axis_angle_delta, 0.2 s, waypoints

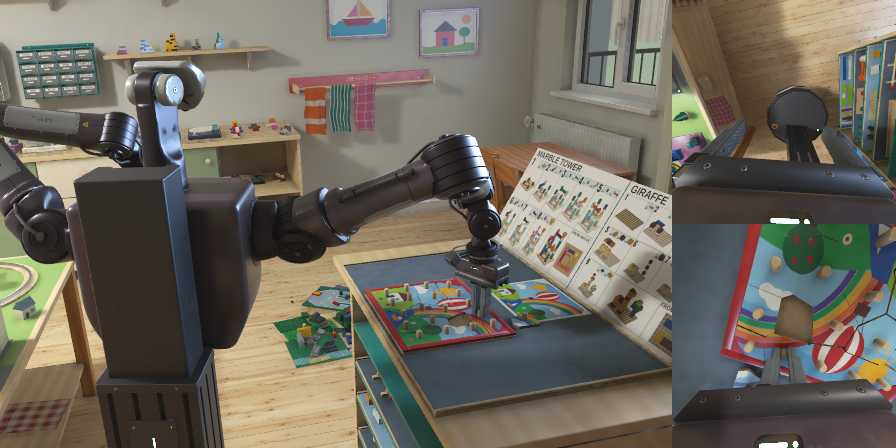R 265 -592 39, 0 0 -100, 75 66 0, 11. L 283 138 205, 0 0 -100, 0 -100 0, 110. Base. Camera -983 -361 667, 95 6 -32, 5 -100 -4

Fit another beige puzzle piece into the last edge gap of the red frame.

right position: 0.0 0.0 -0.1; rotation: 0.49 -0.50 0.72 0.4; gripper: 2.4
left position: 0.0 0.0 0.0
base: 0.0 0.0 0.0
